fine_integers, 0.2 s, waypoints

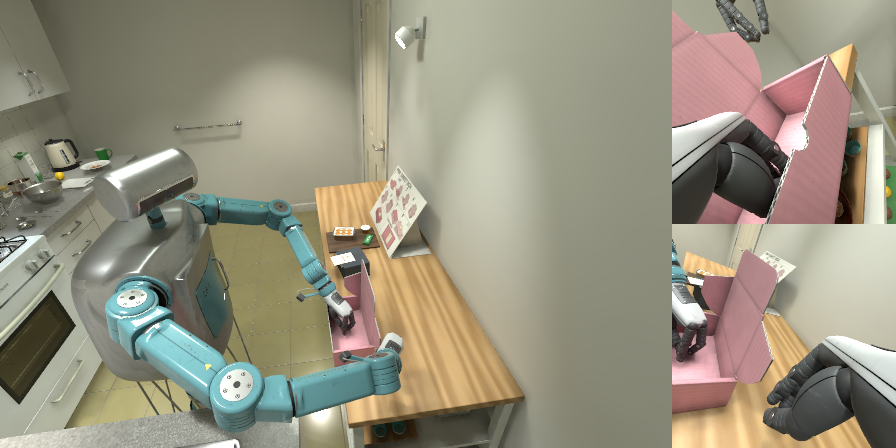R 600 -243 140, -9 33 -94, 68 71 19, 4, tips 16 34 124, 21 52 126, 4 54 125. L 519 -24 15, 8 -14 -99, -70 70 -15, 0, tips 15 -46 118, 24 -52 126, 4 -44 123. Base. Camera 454 -798 911, 7 85 -52, 99 -12 -6
60018,-24331,14047,-10410,-27117,-4201,437,1550,3380,12425,2088,5224,12618,432,5411,12545,51864,-2385,1544,-11858,28793,-2415,0,1473,-4620,11774,2377,-5224,12622,366,-4435,12252,0,0,0

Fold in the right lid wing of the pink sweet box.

63741,-23603,14115,-13508,-24693,-5410,0,1499,4112,12428,2080,5038,12585,432,5021,12566,51732,-2155,401,-11954,28846,-2233,0,1002,-4263,11932,2436,-5616,12628,138,-5122,12722,-37,2,1
